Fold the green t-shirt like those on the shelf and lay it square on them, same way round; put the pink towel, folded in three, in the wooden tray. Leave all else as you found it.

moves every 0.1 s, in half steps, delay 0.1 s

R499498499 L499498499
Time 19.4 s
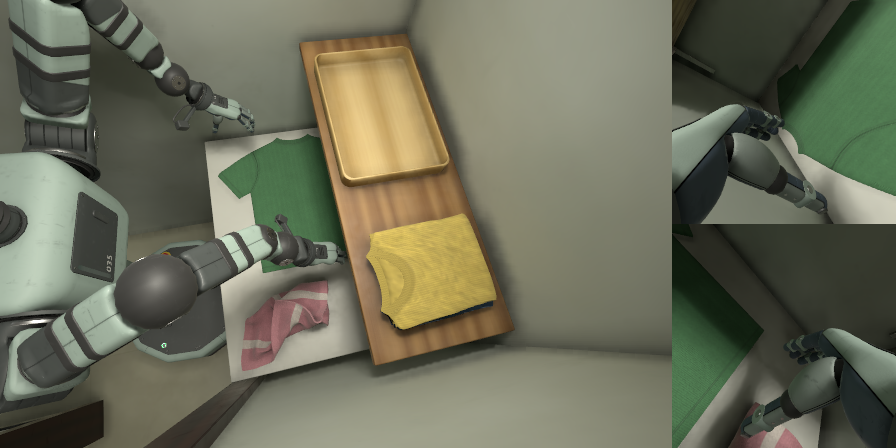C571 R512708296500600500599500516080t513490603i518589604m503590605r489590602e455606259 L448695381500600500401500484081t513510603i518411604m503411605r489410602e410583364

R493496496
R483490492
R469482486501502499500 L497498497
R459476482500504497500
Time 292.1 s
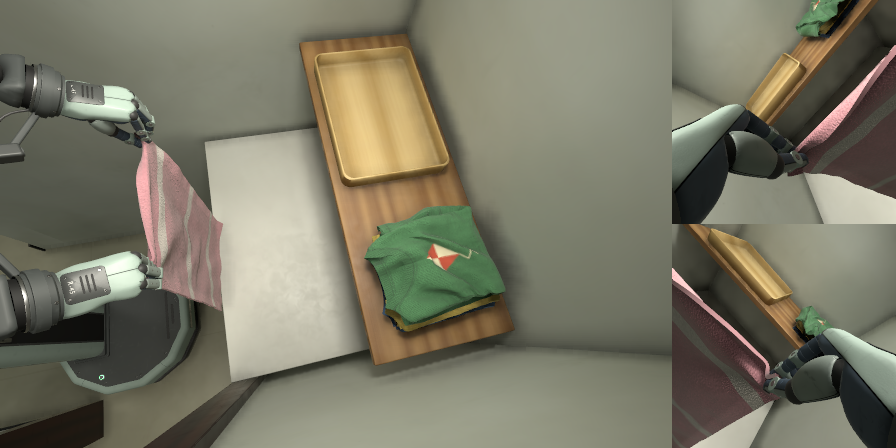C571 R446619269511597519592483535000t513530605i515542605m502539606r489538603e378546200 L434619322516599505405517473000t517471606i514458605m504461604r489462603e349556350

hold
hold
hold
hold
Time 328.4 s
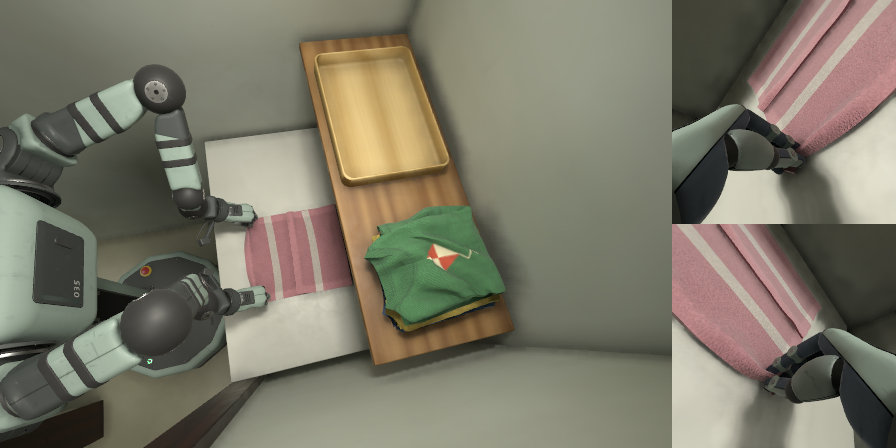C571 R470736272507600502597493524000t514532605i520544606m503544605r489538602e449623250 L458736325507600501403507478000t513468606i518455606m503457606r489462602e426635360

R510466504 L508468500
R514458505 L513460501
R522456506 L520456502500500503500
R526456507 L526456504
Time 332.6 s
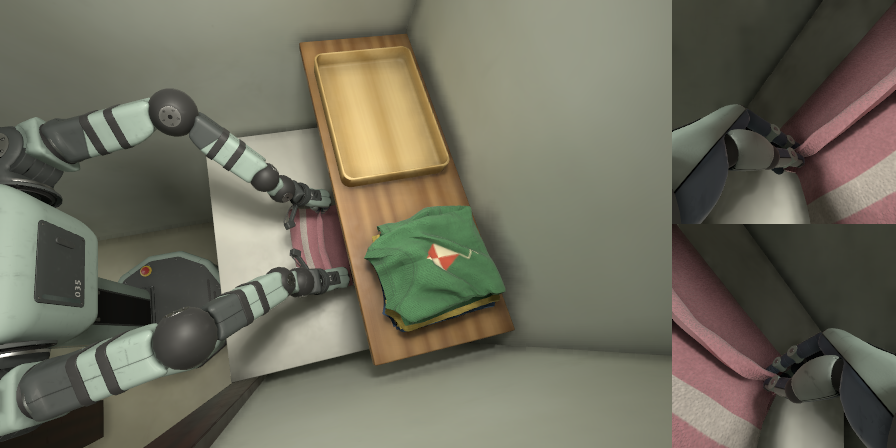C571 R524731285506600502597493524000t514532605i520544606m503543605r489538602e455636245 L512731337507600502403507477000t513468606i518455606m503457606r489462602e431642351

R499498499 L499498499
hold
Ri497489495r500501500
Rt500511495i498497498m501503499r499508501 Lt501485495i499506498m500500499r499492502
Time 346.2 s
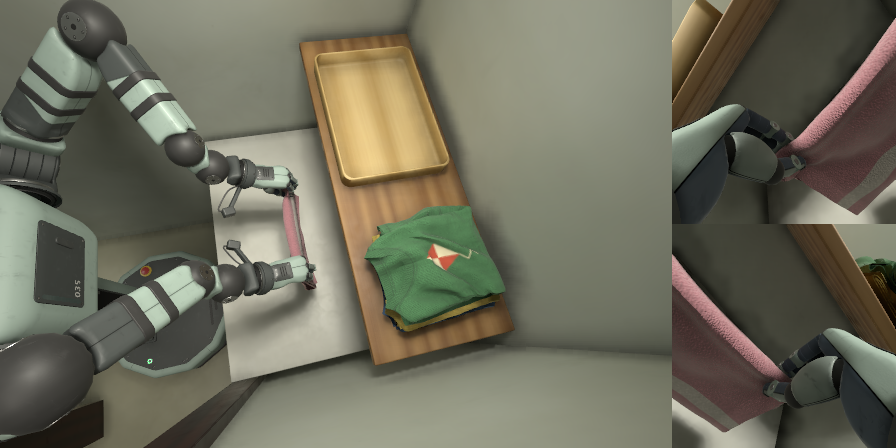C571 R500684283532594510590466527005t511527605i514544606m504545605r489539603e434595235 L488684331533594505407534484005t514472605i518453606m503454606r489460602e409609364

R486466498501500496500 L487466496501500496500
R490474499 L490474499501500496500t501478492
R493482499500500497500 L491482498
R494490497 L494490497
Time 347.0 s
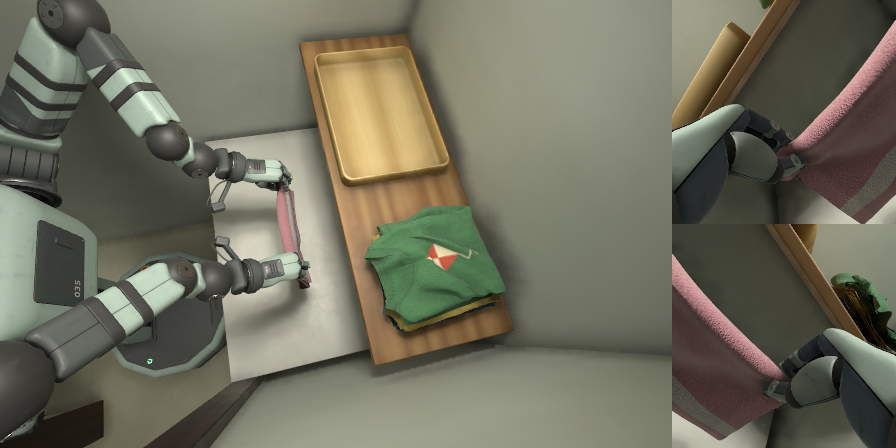C571 R497677283535593510589463527005t511527605i514544606m504545605r489539603e428590233 L486677331536593506408536484005t514471605i519453606m504454606r489460602e405605365

hold
hold
hold
hold
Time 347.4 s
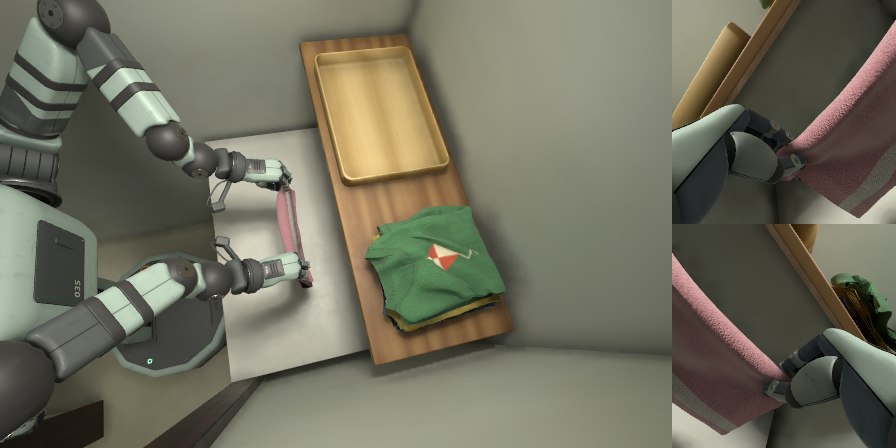C571 R497677283535593510589463527005t511527605i514544606m504545605r489539603e428590233 L486677331536593506408536484005t514471605i519453606m504454606r489460602e405605365

hold
hold
hold
hold
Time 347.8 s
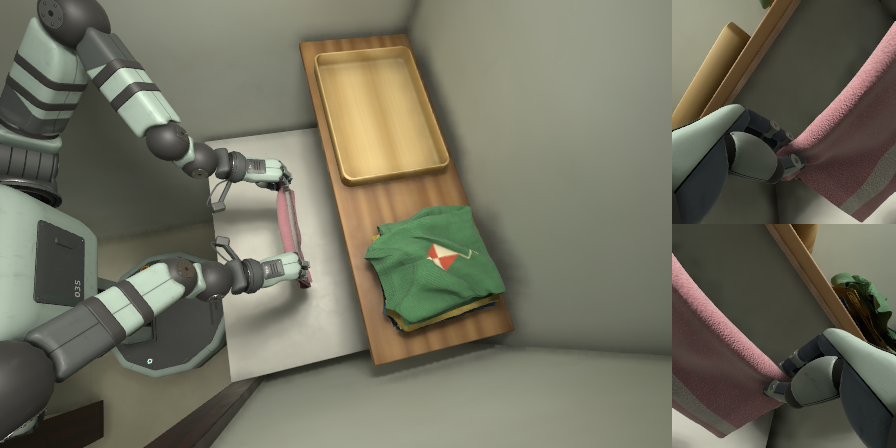C571 R497677283535593510589463527005t511527605i514544606m504545605r489539603e428590233 L486677331536593506408536484005t514471605i519453606m504454606r489460602e405605365

hold
hold
R499494499 L499494499
R499484499e507490498 L499484499e504488498
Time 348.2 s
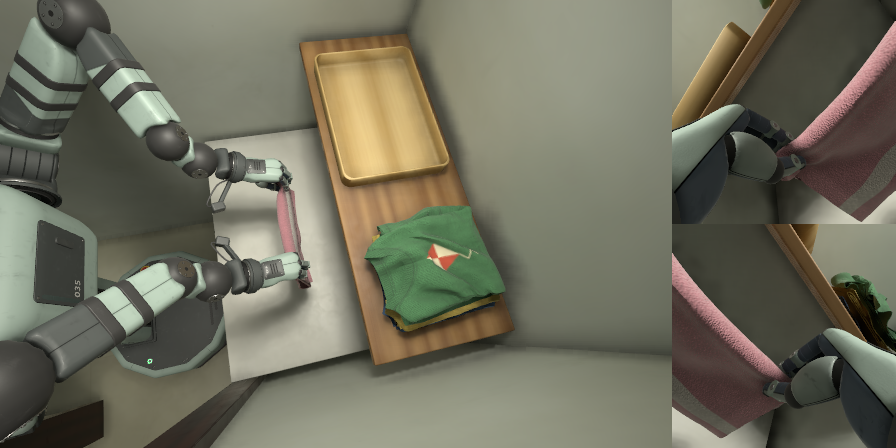C571 R497677283535593510589463527005t511527605i514544606m504545605r489539603e428590233 L486677331536593506408536484005t514471605i519453606m504454606r489460602e405605365

R499470499e510474498 L497470497e506472500
R497460497e507462501 L497460497e506462500
R497452497e500458500 L497452497e501458499
R497446497e497456497 L499446499e497456497
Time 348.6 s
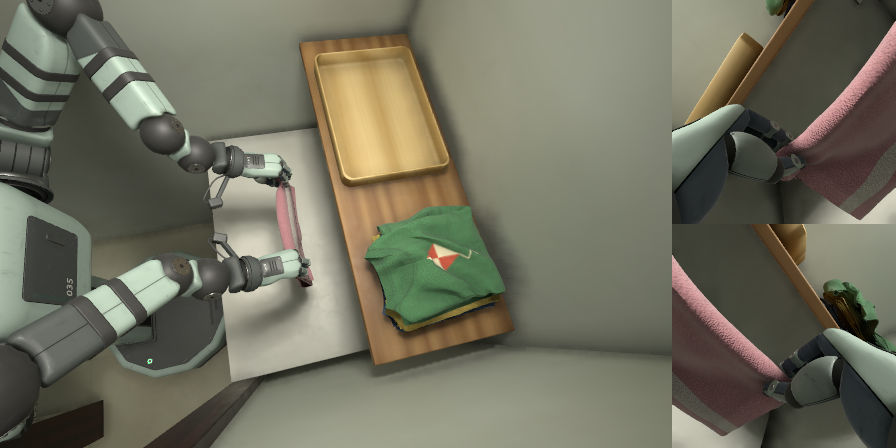C571 R497669283535593510589463527005t511527605i514544606m504545605r489539603e428582233 L486669331536593506408536484005t514471605i519453606m504454606r489460602e405597365

R499450499e500458497 L499448499e499458499
R499456499e503462500 L499456499e503460500
R499460499e504462501 L499460499e503462500
R499460499e504462501 L499460499e503462500
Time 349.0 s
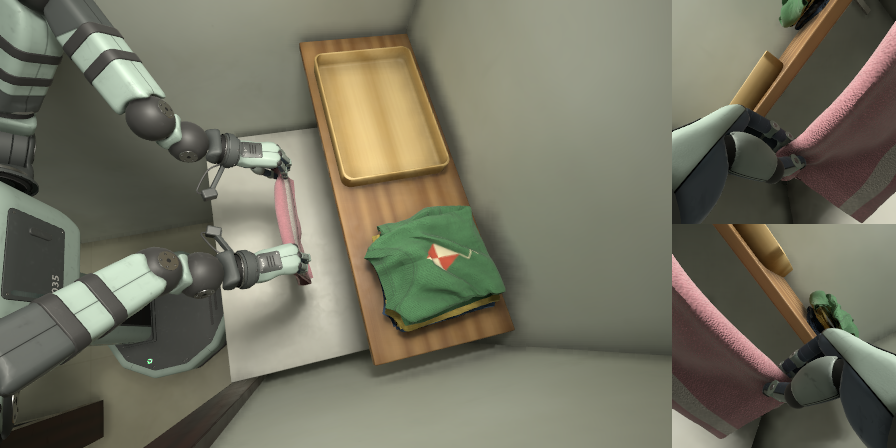C571 R497659283535593511589463527005t511527605i514544606m504545605r489539603e428575232 L486660331536593506408536484005t514471605i519453606m504454606r489460602e404590365

R499458499e504462501 L497458497e503462500
R497458497e504462501 L497458497e503462500
R497456497e503460500 L497456497e503460500
R497456497e501460501 L499456499e503460500
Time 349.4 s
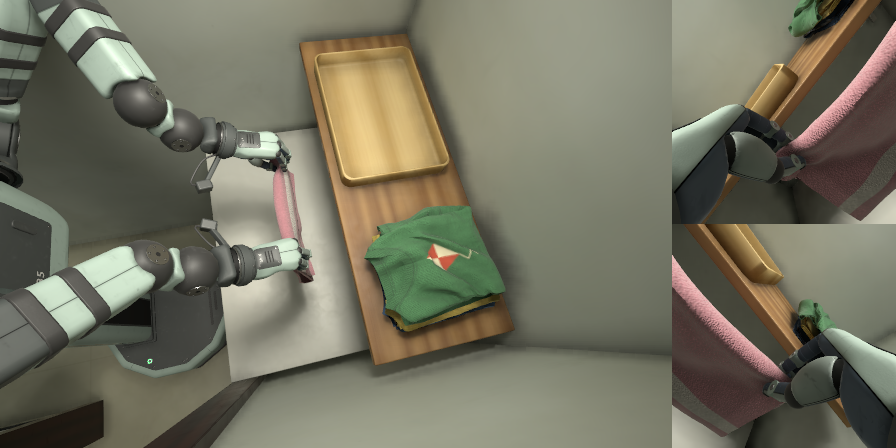C571 R497649283535593510589463527005t511527605i514544606m504545605r489539603e428564232 L486649330536593506408536484005t514471605i519453606m504454606r489460602e404578365

R499458499e503462503 L499458499e503462500
R499460499e504462501 L497458500e503462500
R499462499e506464503 L496460499e503462500
R497468497e509466505 L497468497e508466500
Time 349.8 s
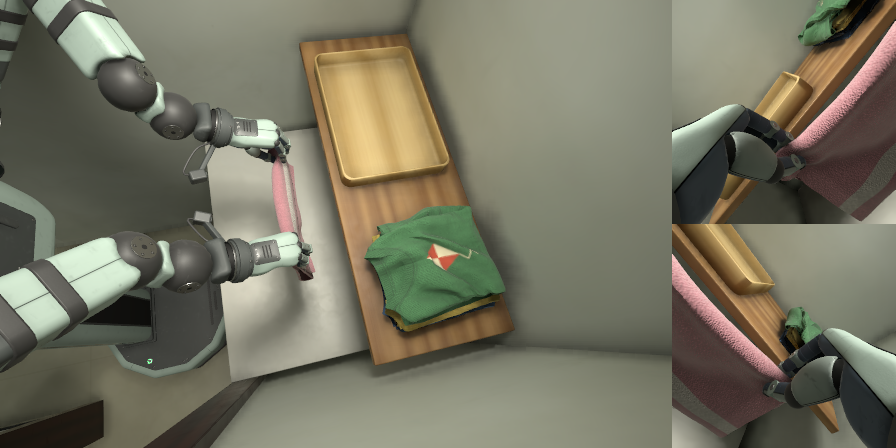C571 R497641283535593511589463527005t511527605i514544606m504545605r489539603e428555232 L486640331536593506408536484005t514471605i519453606m504454606r489460602e404569365

R497480497e509476505 L497480497e510478501
hold
L499498499
hold
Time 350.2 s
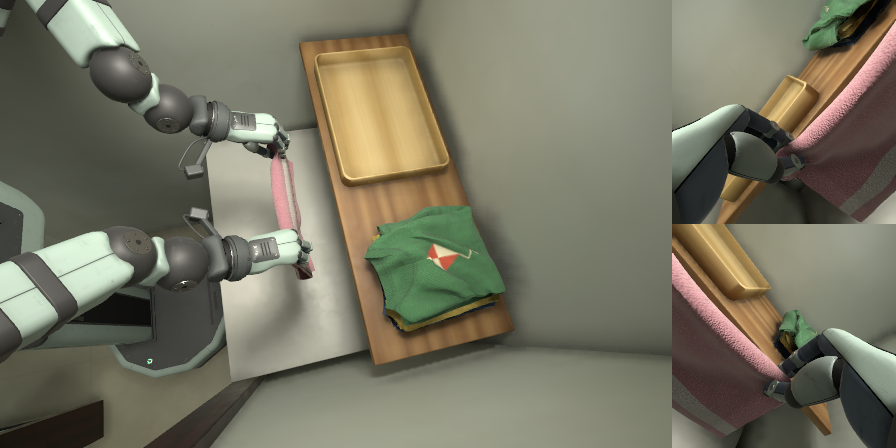C571 R497639283535593510589463527005t511527605i514544606m504545605r489539603e429552233 L486638331536593506408536484005t514471605i519453606m504454606r489460602e405566365

hold
hold
R497496497
hold
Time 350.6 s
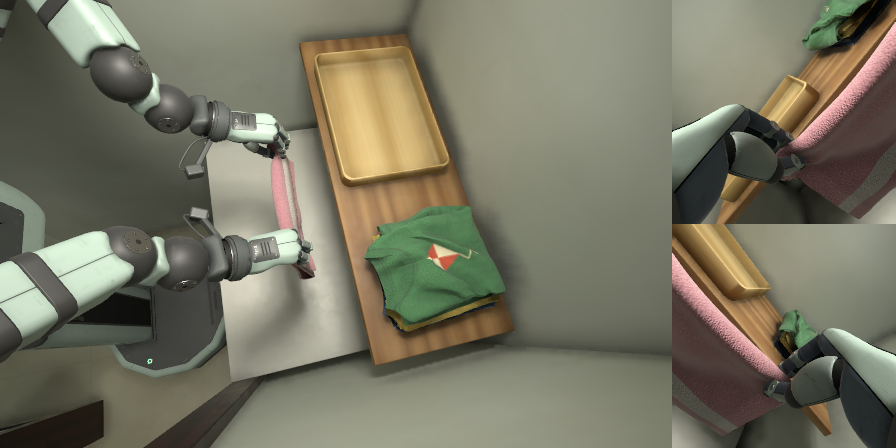C571 R497638283535593510589463527005t511527605i514544606m504545605r489539603e429552233 L486638331536593506408536484005t514471605i519453606m504454606r489460602e405566365

R499494499501500499500 L499494499500500497500
R497486497 L497486497
R497474497501502496500 L497474497501500496500
R498462496501502493500 L498462496503500494500
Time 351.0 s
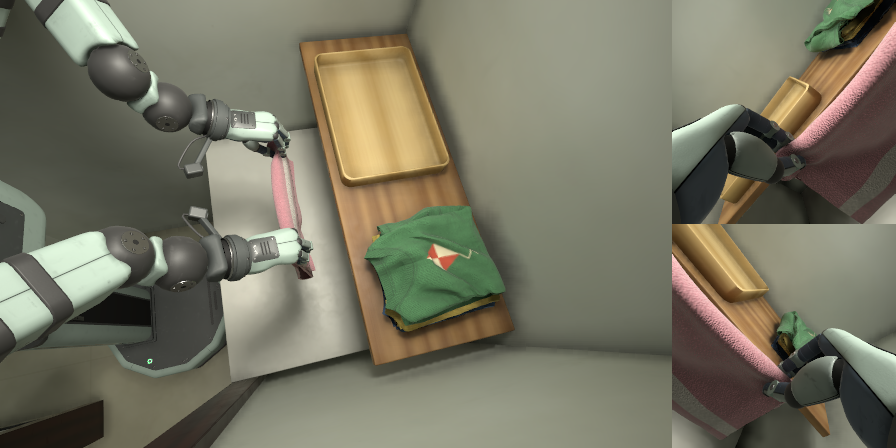C571 R497635283537592511588462527005t511527605i514544606m504545605r489539603e427550232 L486635331538592506409538484005t514471605i519453606m504454606r489460602e404565365

R497454495502500491500 L500454494502500491500
R500444494504500490500 L504444493502498489500
R503440494504502490500 L505440491502498489500
R504438493504502490500 L508438491502500489500i498516494
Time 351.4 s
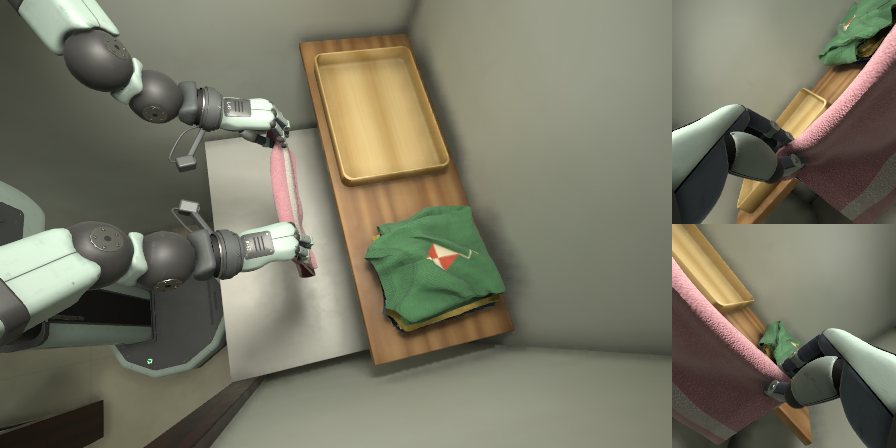C571 R498624282543589512586455525005t511527605i514544606m504545605r489539603e422547229 L487624330544589508412545484005t514471605i519453606m504454606r489460602e400561363

R507438493504502490500 L511438494502500489500
R508440494504502490500 L512438495502500489500
R512440492504502490500 L517440493502500489500t501478491
R515442492504502490500 L522442493502500491500
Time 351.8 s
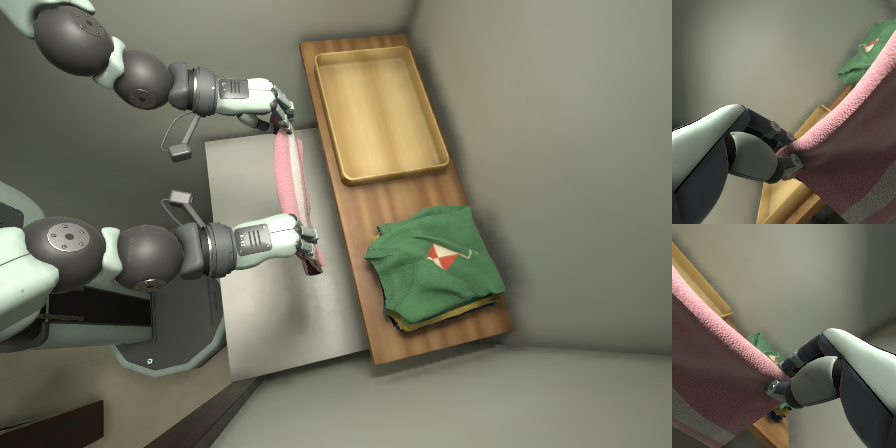C571 R500611281550586514582448523005t511527605i514544606m504545605r489539603e416544226 L491611329551585509416552485005t514471605i520453607m504454606r489460602e397557361

R518448492502502491500 L524448492502500491500
R519456493501500493500 L522456493502500491500e505500494
R517464493503500494500 L520464496501500493500
R511474497503502494500 L514474499501500496500
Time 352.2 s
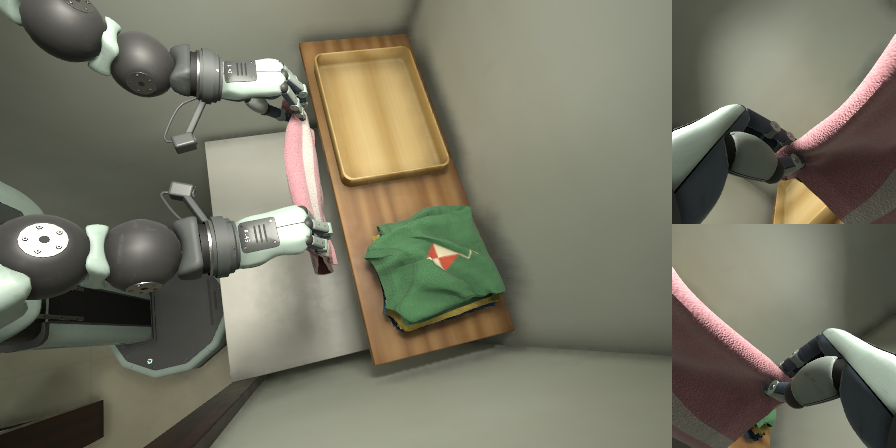C571 R505601280554583515580444521005t511527605i514544606m504545605r489539603e415543223 L496601328556582510419557485005t514471605i520453607m504454606r489461602e397556359

R505482497 L507482498501500496500
hold
R499496499
L497498497500500500500
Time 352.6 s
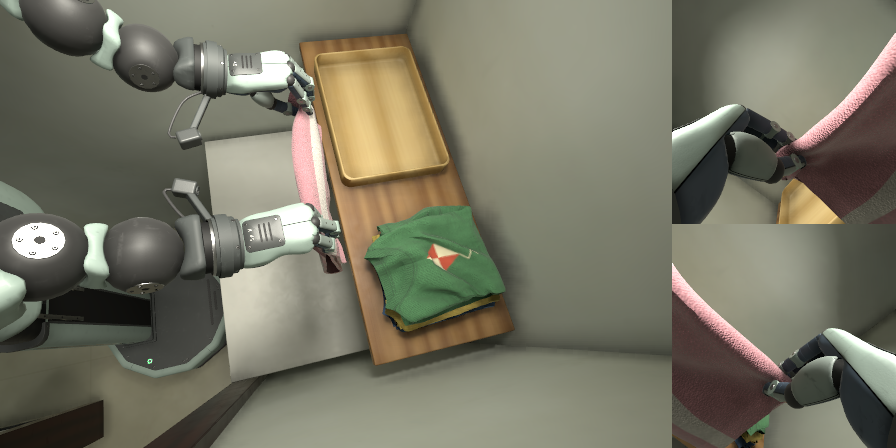C571 R506599280556582515579442521005t511527605i514544606m504545605r489539603e414543223 L497599327557581510420558486005t514471605i520453607m504454606r489461602e397556359

hold
hold
hold
R496498499 B501498507
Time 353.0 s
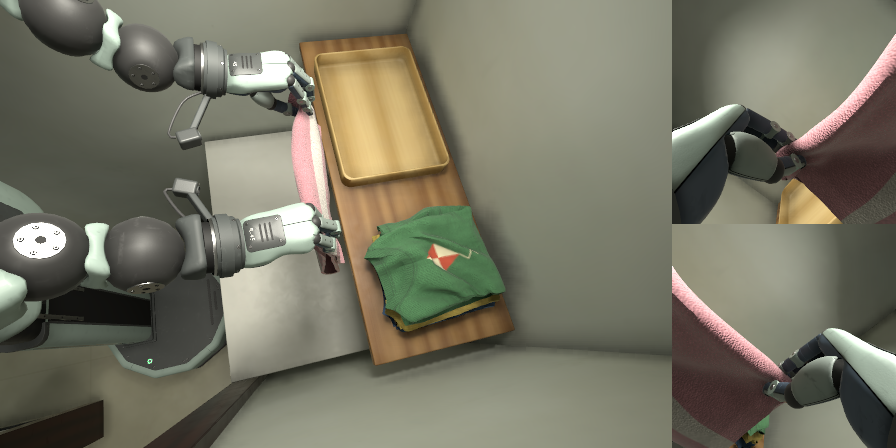C571 R506599280556582515579442521005t511527605i514544606m504545605r489539603e415543223 L498599327557582510420558486005t514471605i520453607m504454606r489461602e397556359

B503494522
B506490540
B508486553
B510484561
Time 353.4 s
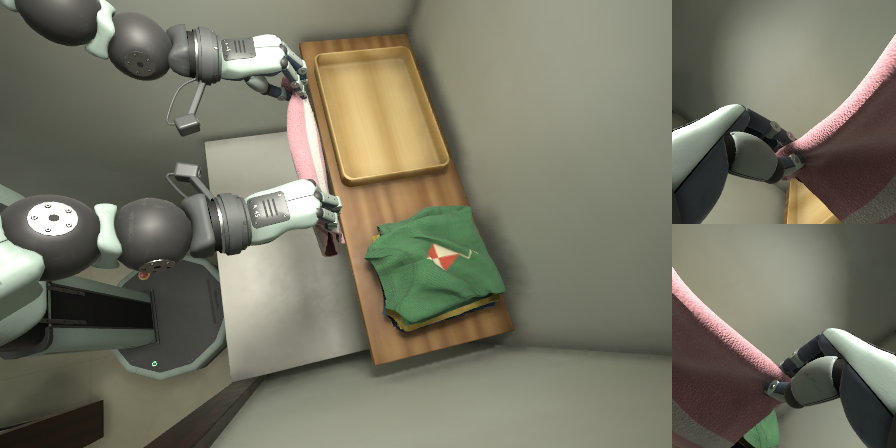C571 R506599290554582520577442527005t511527605i514544606m504545605r489539603e419543225 L494599336556581515421558479005t514471605i520453607m504454606r489461602e393556359

B510484563
B509485560
B507487550
B505491535
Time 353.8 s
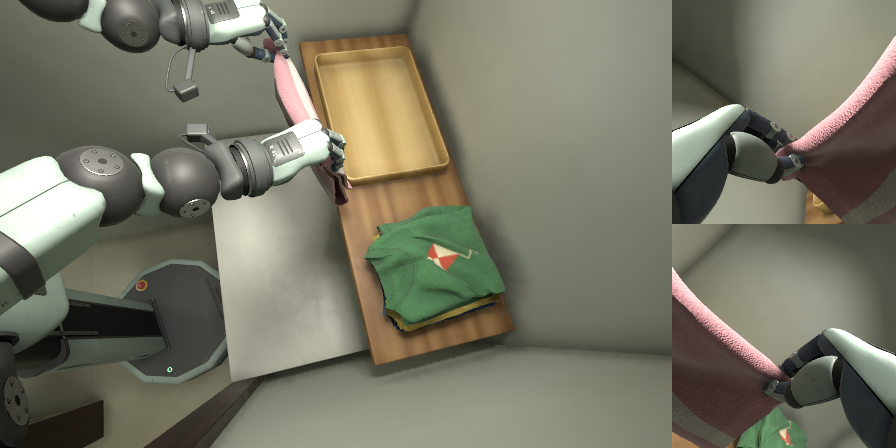C571 R507599311549582529571443541005t512527605i514544606m504545605r489539603e432543231 L486599355552582525426558465005t513471605i520454607m504454606r489460602e382556359

B503496517
B505499504
B515498499
B526495499
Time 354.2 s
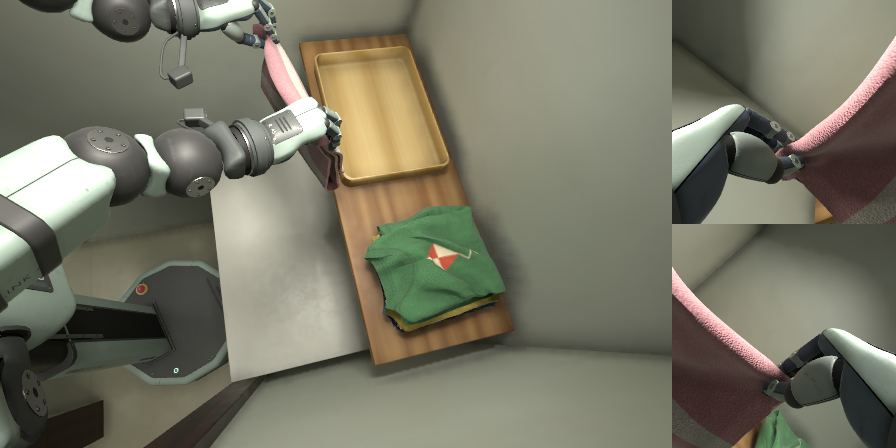C571 R506598317549581532568442544005t512527605i514544606m504545605r489539603e438543235 L483598360552581528429558462005t513471605i520454607m504454606r489460602e380556359

B533494500
B533494500
B526495500
B513497500
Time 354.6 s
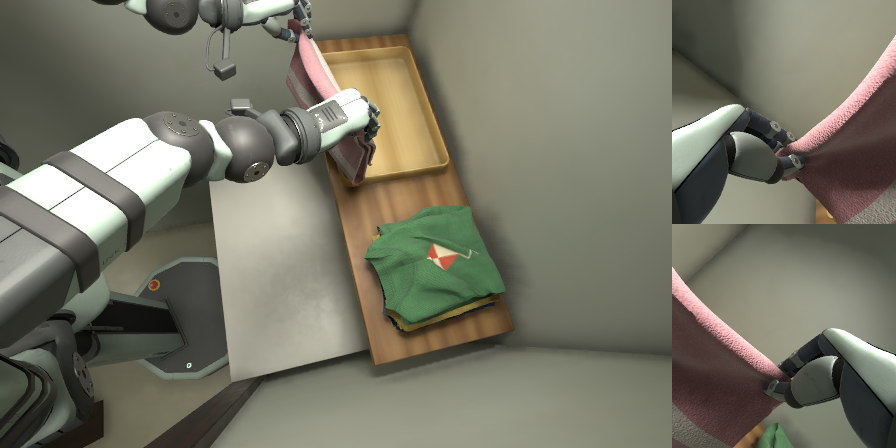C571 R523601323548582531569443544005t512527605i514544606m504545605r489539603e452543240 L500601366550582527428557461005t513471605i520454607m504454606r489460602e393556364

hold
hold
hold
hold
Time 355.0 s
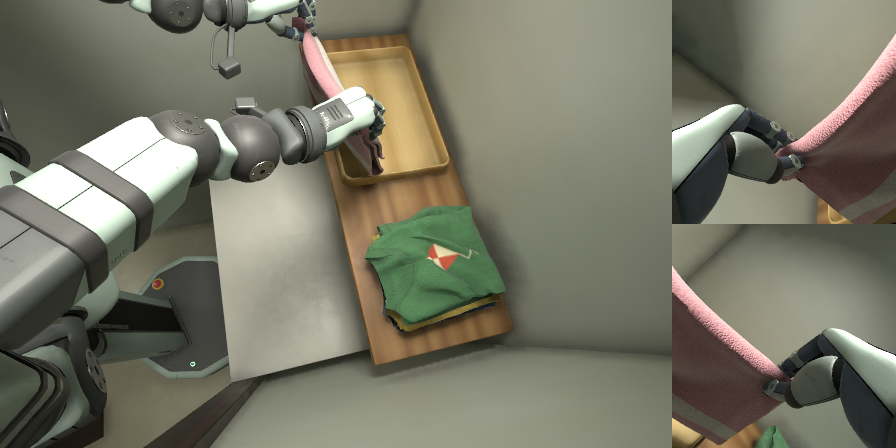C571 R519598321549581532568442544005t512527605i514544606m504545605r489539603e451543239 L496598364552581528429559462005t513471605i520454607m504454606r489460602e393556364

hold
hold
hold
hold
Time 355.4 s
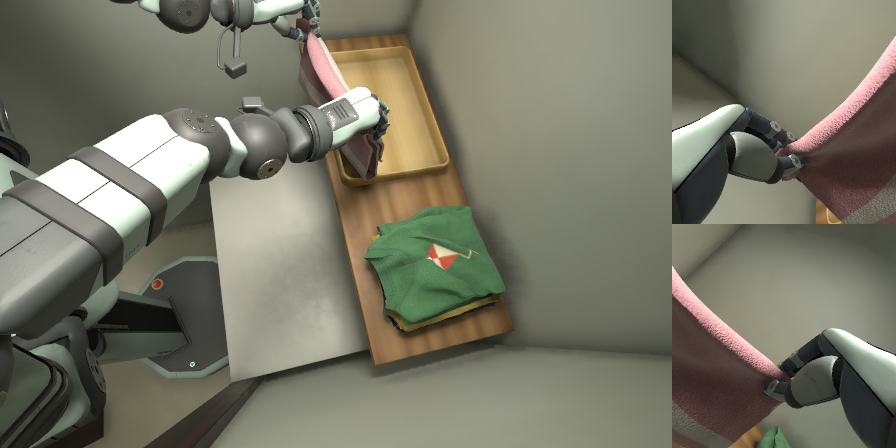C571 R523600323548582531569443544005t512527605i514544606m504545605r489539603e452543240 L500600366551582527428557461005t513471605i520454607m504454606r489460602e394556364

hold
R493496496 L493496496
hold
hold
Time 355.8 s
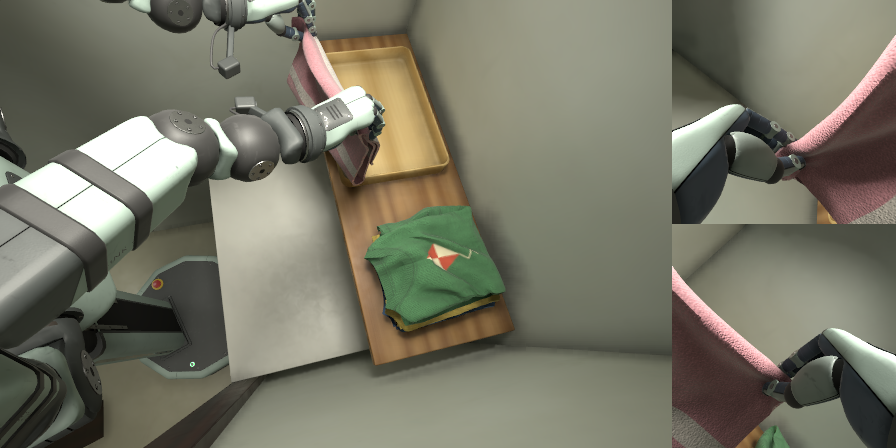C571 R521599322548582532569442544005t512527605i514544606m504545605r489539603e452543240 L498599365551581527428558461005t513471605i520454607m504454606r489460602e393556364

hold
hold
hold
hold
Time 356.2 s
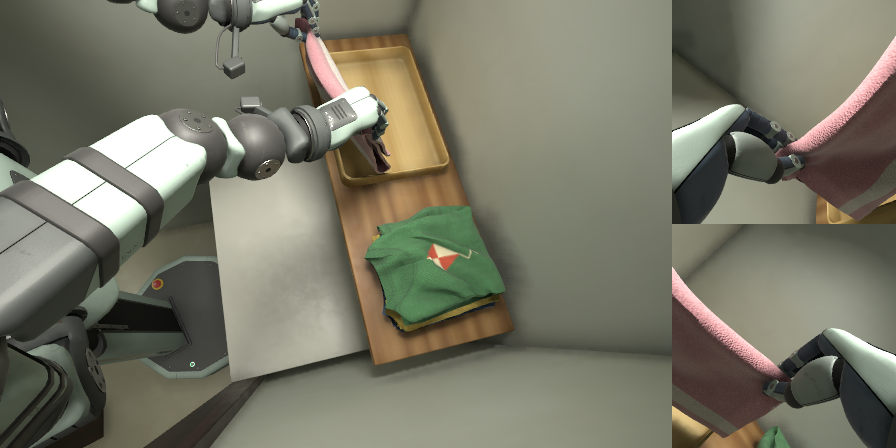C571 R522599323548582531569443544005t512527605i514544606m504545605r489539603e452543240 L499599365551582527428558461005t513471605i520454607m504454606r489460602e394556364

hold
hold
hold
hold
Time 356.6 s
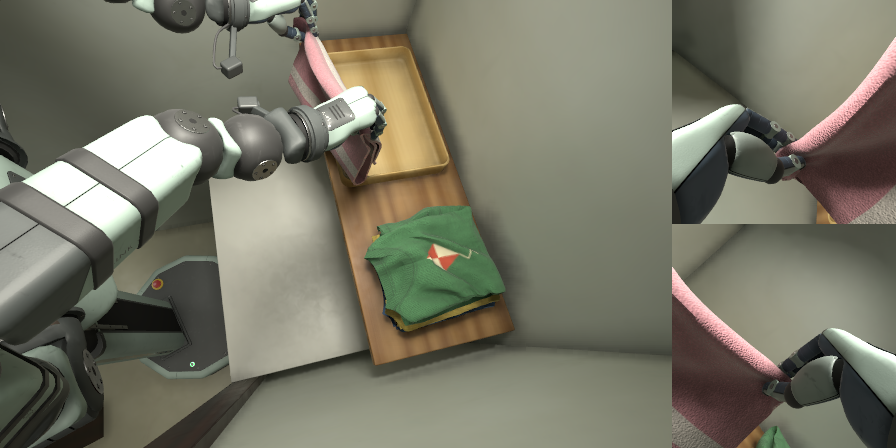C571 R521599322548582531569442544005t512527605i514544606m504545605r489539603e452543240 L498599365551582527428558461005t513471605i520454607m504454606r489460602e393556364

hold
hold
hold
hold
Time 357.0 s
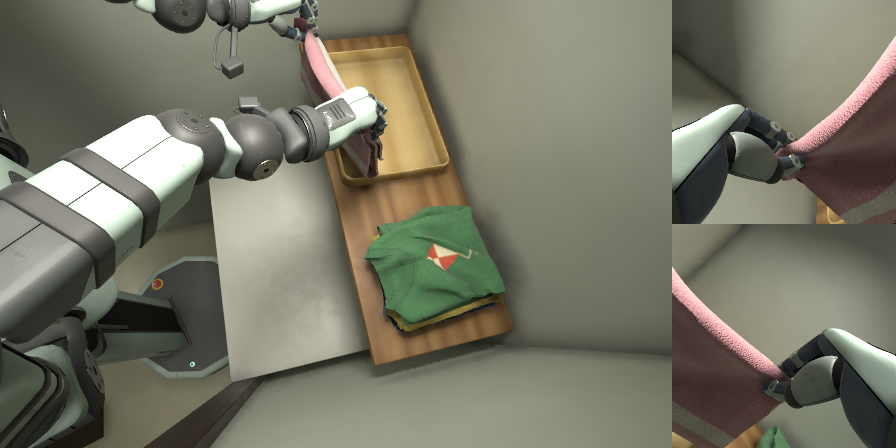C571 R521599322548582531569442544005t512527605i514544606m504545605r489539603e452543240 L498599365551582527428558461005t513471605i520454607m504454606r489460602e393556364

hold
hold
hold
hold
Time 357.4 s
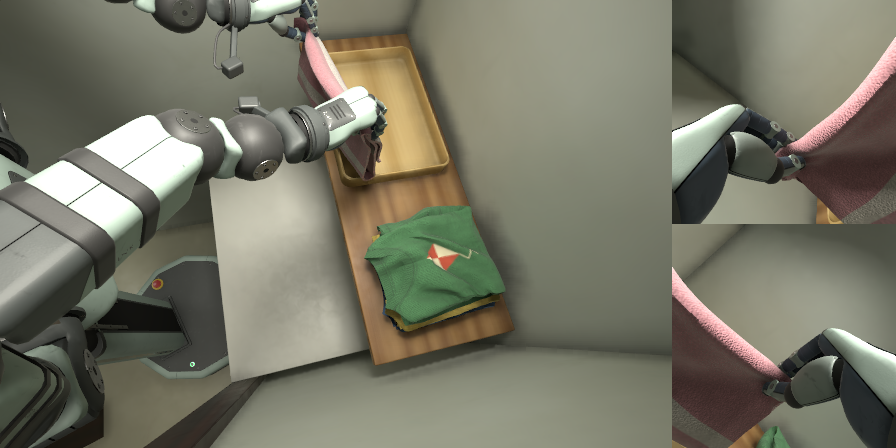C571 R521599322548582531569442544005t512527605i514544606m504545605r489539603e452543240 L499599365551582527428558461005t513471605i520454607m504454606r489460602e393556364

hold
hold
hold
hold
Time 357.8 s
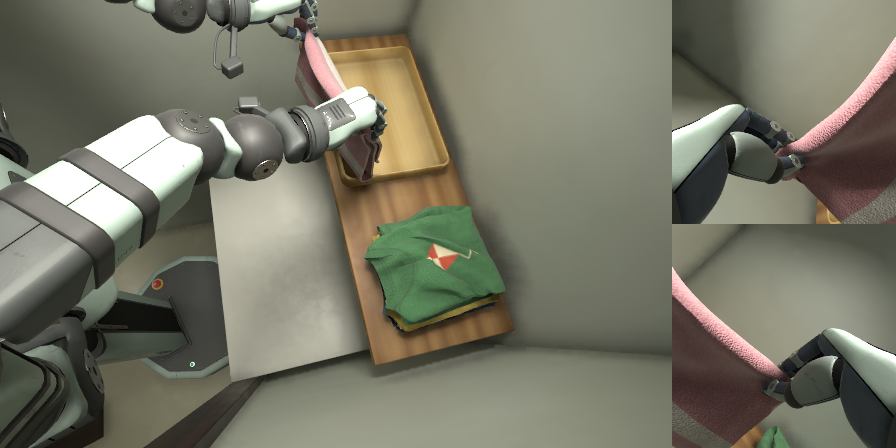C571 R521599322548582531569442544005t512527605i514544606m504545605r489539603e452543240 L498599365551582527428558461005t513471605i520454607m504454606r489460602e393556364

hold
hold
hold
hold
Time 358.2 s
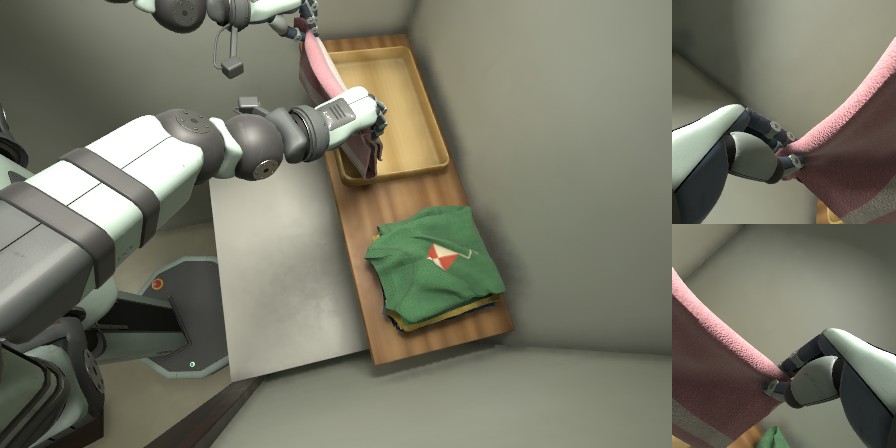C571 R521599322548582531569442544005t512527605i514544606m504545605r489539603e452543240 L498599365551582527428558461005t513471605i520454607m504454606r489460602e393556364

hold
hold
hold
hold
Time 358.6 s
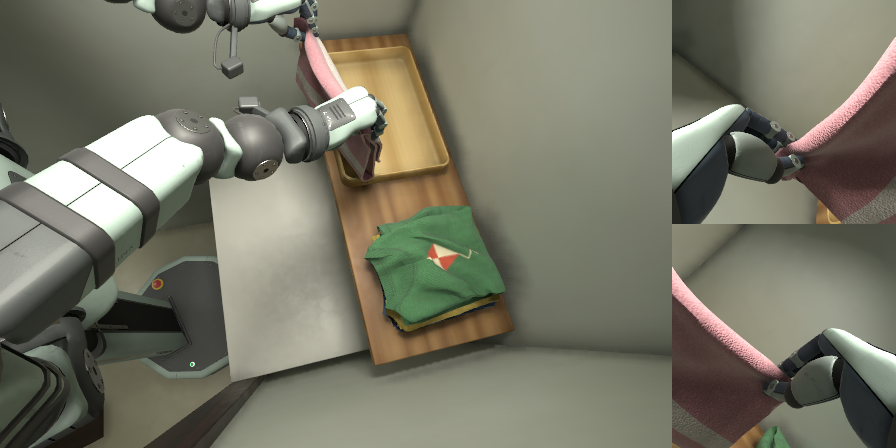C571 R521599322548582531569442544005t512527605i514544606m504545605r489539603e452543240 L498599365551582527428558461005t513471605i520454607m504454606r489460602e393556364

hold
hold
hold
hold
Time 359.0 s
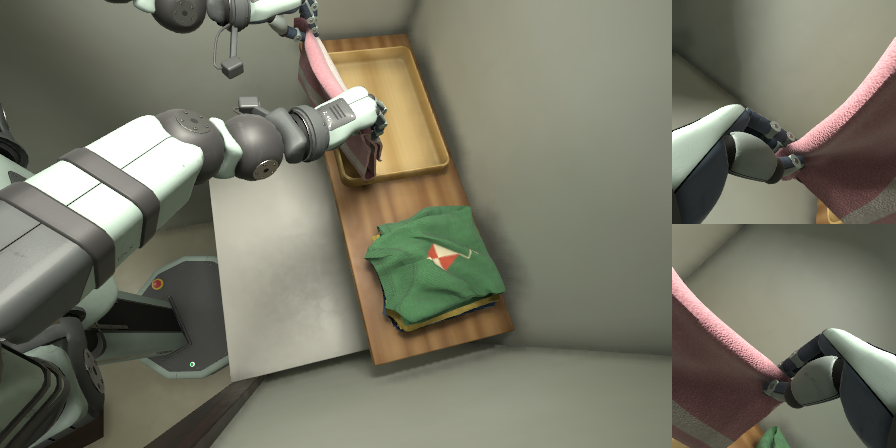C571 R521599322548582531569442544005t512527605i514544606m504545605r489539603e452543240 L498599365551582527428558461005t513471605i520454607m504454606r489460602e393556364

hold
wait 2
R501498501500502500500 L503498503500502500500
R506498505500504500500 L512498508
R513498512500506500500 L521498516500504500500
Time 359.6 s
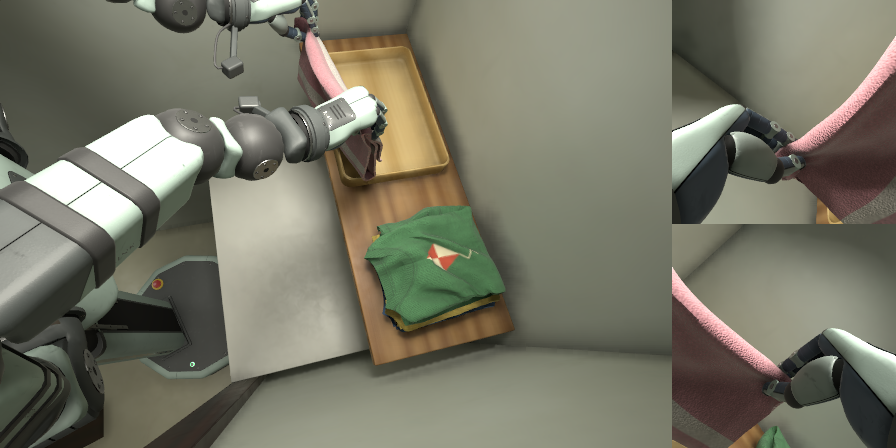C571 R521599323548582531569442544005t512527605i514544606m504545605r489539603e452543241 L499599365551582527428558462005t513471605i520454607m504454606r489460602e393556364

R518500516500508500500 L527498521500508500500
R522498520500510500500 L534498525500510500500
R523498523501512499500 L537500528501510499500
R525498523500512497500 L538498529501510499500
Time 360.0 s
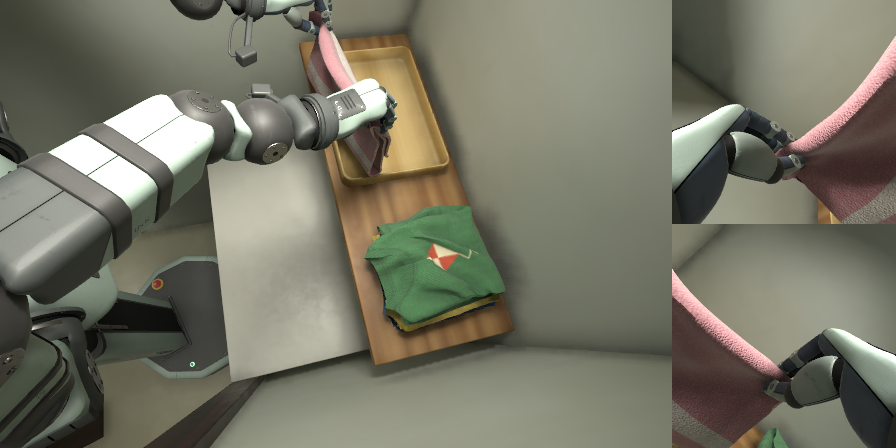C571 R526599326550582528572443540005t512527605i514544606m504545605r489539603e453545247 L505599370552582524426557465005t513471605i520454607m504454606r489460602e396559367

R527498521499512499500 L540496527500510500500
R528498520500512500500 L542498525499510499500
R529498518501512499500 L542498525499510499500
R529500518501510499500 L544500523501510499500
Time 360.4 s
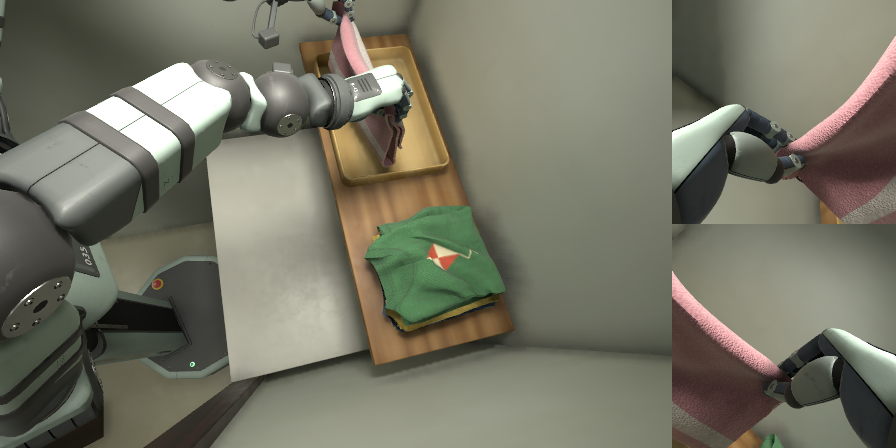C571 R533599332553582523575443532005t512527605i514544606m504545605r489539603e455550258 L516599377554582519423557472005t514471605i520454607m504454606r489460602e402565369

R531502517500508500500 L545502522501510499500
R531504517500508500500 L545506522500508500500
R531508517501506499500 L545508522500508500500
R531510517501506499500 L544510520501508499500
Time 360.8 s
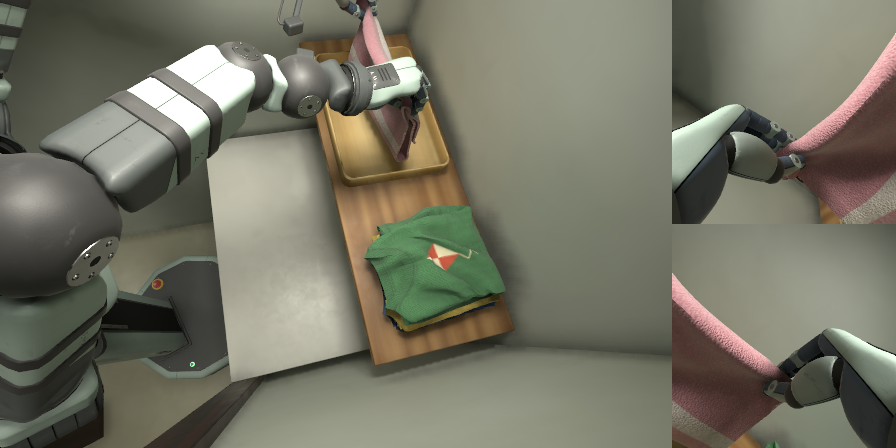C571 R540600337554582519577443527005t511527605i514544606m504545605r489539603e458555265 L526600383555582516421557477005t514471605i520454607m504454606r489461602e410570368

R531514514500506500500 L542514519501508499500
R530520511500506500500 L540520515500506500500
R529524510500504500500 L538524512500506500500
R524528506 L529526507500504500500
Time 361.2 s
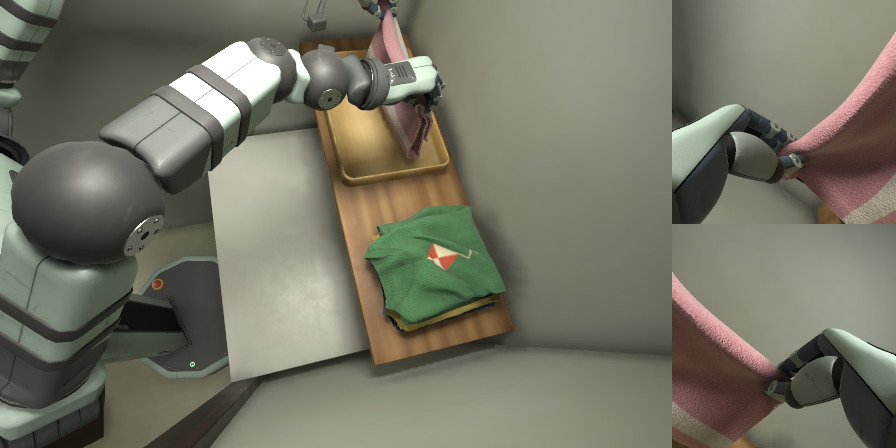C571 R547604340555582517578443524005t511527605i514544606m504545605r489539603e462562272 L536604387556582513420557481005t514471605i520454607m504454606r489461602e420578365

R519528503500500500500 L520528505499502501500
R511522499 L511522499
R505514497501500501500 L505514497
R500506497 L500506497
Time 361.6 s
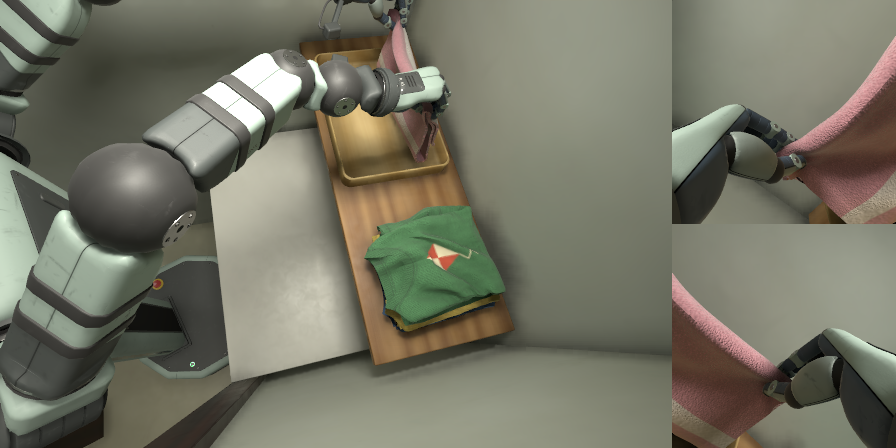C571 R552610342554582516579443524005t511527605i514544606m504545605r489539603e464566273 L541610389555583511419556483005t514471605i520454607m504454606r489461602e424583364

R497500497500500500500
hold
hold
hold
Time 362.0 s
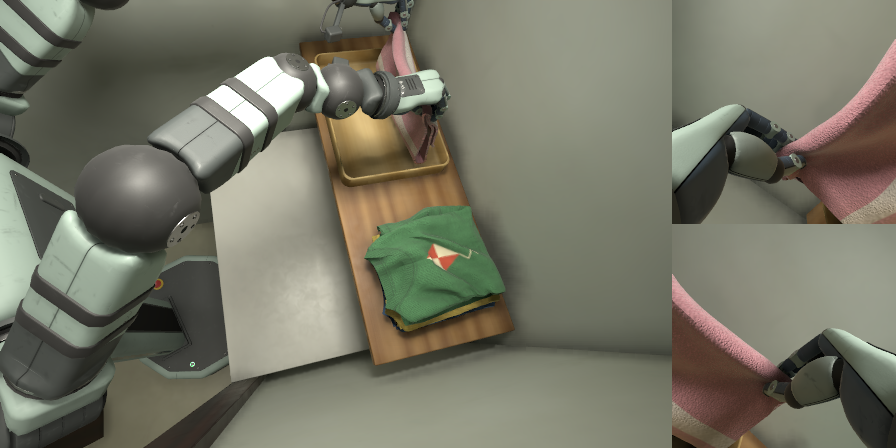C571 R552611342554583516579444524005t511527605i514544606m504545605r489539603e465566274 L541611389555583511419556482005t514471605i520454607m504454606r489461602e424583364

hold
R498498496
R498498493 L496498496
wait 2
R497498497
